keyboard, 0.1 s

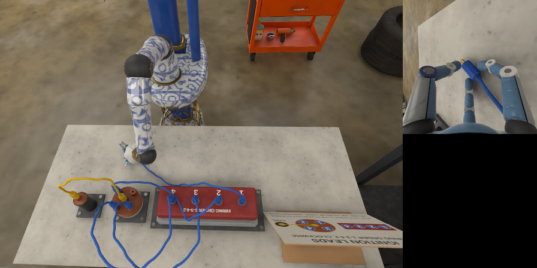R -382 994 516, -57 71 42, 57 71 -42, 36, tips 0 -27 146, 23 11 146, -23 11 146. Base. Camera 1014, -3 85 52, 100 3 0

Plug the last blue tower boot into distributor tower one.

> f1 x6 thumb 0 2 0 index -2 -1 0 middle 2 -1 0
